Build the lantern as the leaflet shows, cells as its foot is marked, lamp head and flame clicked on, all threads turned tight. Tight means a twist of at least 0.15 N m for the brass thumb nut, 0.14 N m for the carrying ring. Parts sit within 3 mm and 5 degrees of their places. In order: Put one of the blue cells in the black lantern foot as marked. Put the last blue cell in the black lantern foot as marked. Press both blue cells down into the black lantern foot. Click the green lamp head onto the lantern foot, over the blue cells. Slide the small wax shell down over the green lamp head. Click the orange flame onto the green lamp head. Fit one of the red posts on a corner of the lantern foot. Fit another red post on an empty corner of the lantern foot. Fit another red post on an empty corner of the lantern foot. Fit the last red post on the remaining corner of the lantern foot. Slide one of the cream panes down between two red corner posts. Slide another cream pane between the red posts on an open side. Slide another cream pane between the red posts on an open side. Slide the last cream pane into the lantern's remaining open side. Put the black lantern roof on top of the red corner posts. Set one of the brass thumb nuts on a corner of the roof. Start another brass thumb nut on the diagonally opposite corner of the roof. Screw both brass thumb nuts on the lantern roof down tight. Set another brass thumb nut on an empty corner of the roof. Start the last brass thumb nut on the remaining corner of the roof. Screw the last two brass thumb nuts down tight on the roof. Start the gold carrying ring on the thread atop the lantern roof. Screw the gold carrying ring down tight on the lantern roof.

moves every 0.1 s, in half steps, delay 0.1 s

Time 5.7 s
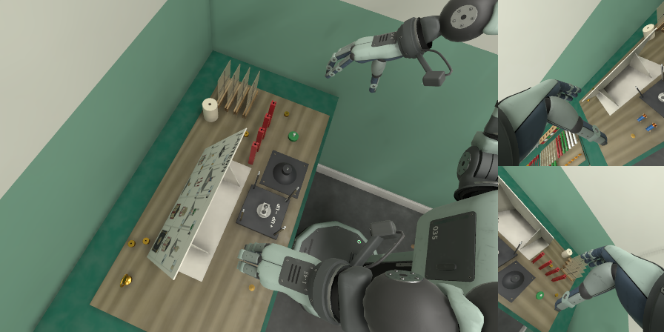C568 R563603343500600500407500537081t513490603i518589604m503590605r489590602e647568350 L518605252507600504596494473081t513510603i518411604m503410605r489410602e575565190

L463530537514462474500e476502570
L458534542515456469500e473508584
L454538543516452467500e467520591
L454538543518454467500e467528591
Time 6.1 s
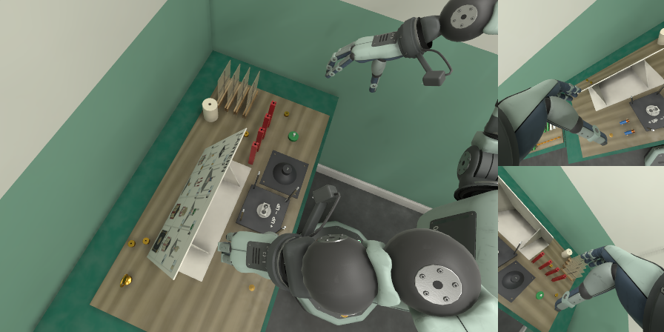C568 R563603344500600500407500537081t513490603i518589604m503590605r489590602e647567350 L510612262525595519597474501081t513510603i518411604m503410605r489410602e570566206

L454538541517454469500
L454538539515452469500
L456540541516452467500
L457538544517454469500
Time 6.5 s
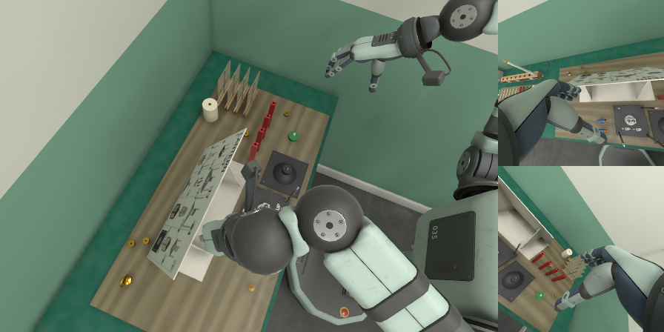C568 R563603344500600500407500537081t513490603i518589604m503590605r489590602e647568350 L500620272537584540582450528081t513510603i518411604m503411605r489410602e562577227

L462532541516458473500
L468526532516464475500
L477522521513470480500
L482518515509476486500
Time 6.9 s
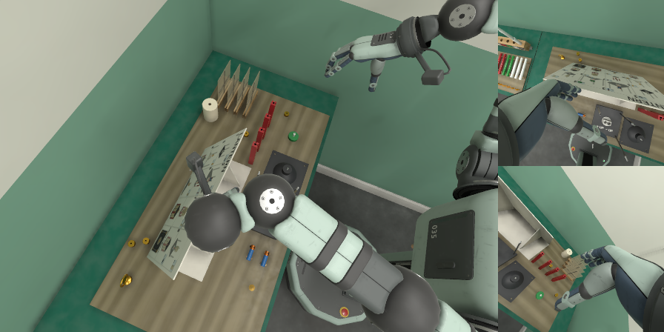C568 R563603344500600500407500537081t513490603i518589604m503590605r489590602e647568350 L493626280538572558562434541081t513510603i518411604m503410605r489410602e556593238

L490510510506484491500
L497506503503492495500
L502502500
L503500497500498498500
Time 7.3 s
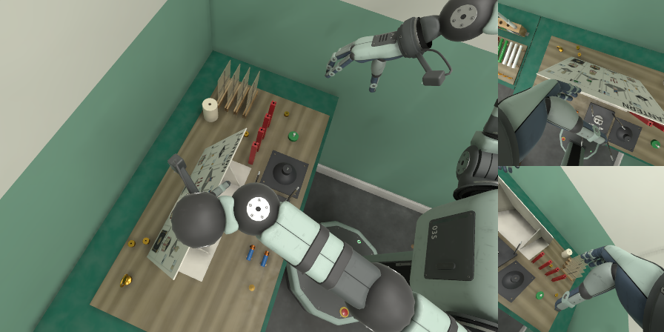C568 R563603344500600500407500537081t513490603i518589604m503590605r489590602e647568350 L491627283537569563556430544081t513510603i518411604m503410605r489410602e554597239

hold
hold
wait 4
L505498495
L508498494
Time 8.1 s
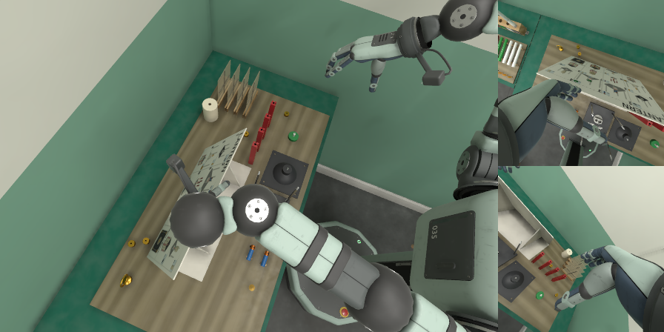C568 R563603344500600500407500537081t513490603i518589604m503590605r489590602e647568350 L491627282537568563555429544081t513510603i518411604m503410605r489410602e554597238

hold
hold
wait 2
Lr500503501
Li501500500m501500500r500520500
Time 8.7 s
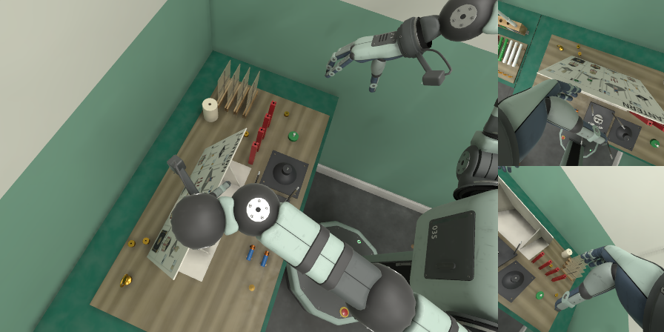C568 R563603344500600500407500537081t513490603i518589604m503590605r489590602e647568350 L491627282537568563555429544081t513510603i518411604m503410605r489410602e554597238

Li502500500r501549484
Lm502500500r502551462
Lr502534457
hold
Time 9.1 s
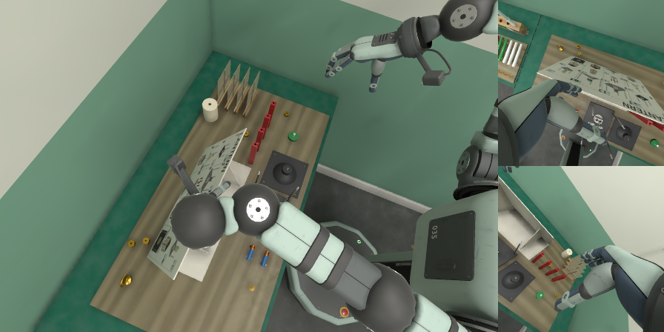C568 R563603344500600500407500537081t513490603i518589604m503590605r489590602e647568350 L491627282537568563555429544081t513510603i520411604m505411605r491466570e554597238

hold
Lr500500495
R501504496t500502501i500498501m500498500r500498500 L505502495500498500500t500498501i500505501m500502500r500499496
R498518491500498502500t500506501i500494501m500494500r500494500 L510510490497492497500t500494501i500509501m500506500
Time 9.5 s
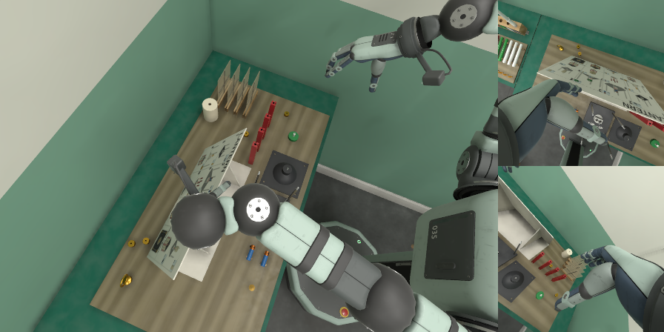C568 R563603344500600500407500537081t513490603i518589604m503589605r489589602e647568350 L491627282537568563555429545081t513510603i520412605m505411605r491467557e555597238

R494538488502498502500t500509501i500491501m500491500r500491500 L518522485494482492500t500491501i500511501m500509500
R491558484501496504500t500510500i500490500m500489500r500490500 L526534483489474487500t500490501i500510500m500511500
R486576480503494507500t500510500i500490500m500489500r500489500 L531544478483466484500t500489500i500510500m500511500
R481594475502494509500t500511500i500490500m500489500r500489500 L537554473480456479500t500489500i500511500m500511500
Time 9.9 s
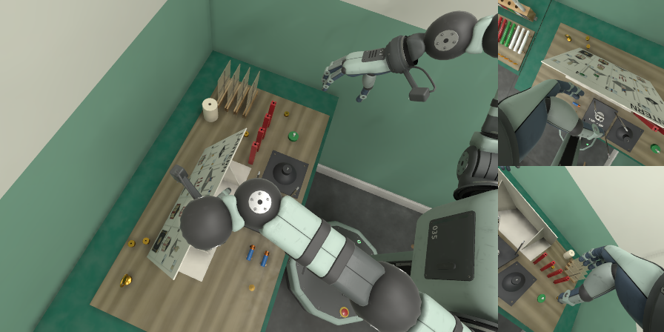C568 R560614341497600501406497534063t513502604i518576605m503577605r490578602e646572355 L495634279531571564540429559062t513499605i520426605m505423605r491466555e556595240

R478608470502492509500t500511500i500489500m500489500r500489500 L541560470479450477500t500489500i500511500m500511500
R478614469502492509500t500509500i500496500m500498500r500495500 L542564468477448474500t500489500i500504500m500511500
R478612469502492509500t500499500m500499500r500499500e454538523 L542564466477450474500t500496500i500504500m500505500e500500500
R478612469502492509500t500501500i500499500m500498500r500498500 L544564467477450476500t500497500i500503500m500505500e496494489
